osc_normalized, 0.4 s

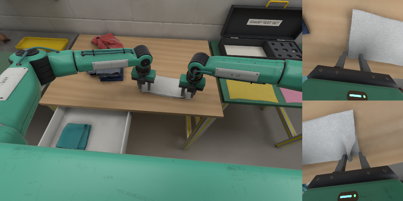R 567 -143 832, 0 1 -100, -12 -99 -1, 40. L 597 83 831, 1 0 -100, -13 -99 0, 40. Base. Head 5 57. Camera 126 6 1438, 54 5 -84, 9 -100 0

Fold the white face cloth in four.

[0.004, -0.098, 0.094, 0.000, 0.000, 0.000, 0.28, 0.031, 0.102, 0.095, 0.000, 0.000, 0.000, 0.27, 0.000, 0.000, 0.000, 0.000, 0.000]
